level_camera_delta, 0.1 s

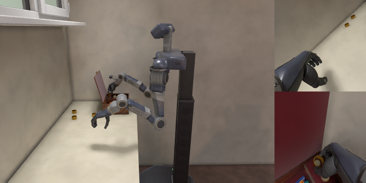R -272 629 1993, -28 94 -19, -54 0 84, 22, tips 15 21 124, 16 71 125, 6 45 63, -10 43 56, -22 41 51. L -236 610 1239, -17 98 3, 97 18 -15, 49, tips 15 -15 125, 21 -79 125, 4 -79 125, -13 -80 121, -28 -82 109. Base. Camera 1542, 0 29 96, 100 0 0

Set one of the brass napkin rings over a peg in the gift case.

R500505500500500500485t501514497i502486497m500500500r500500500l500500500 L500500500500500500499t500499500i500501500m500501500r500501500l500500500 B500500500
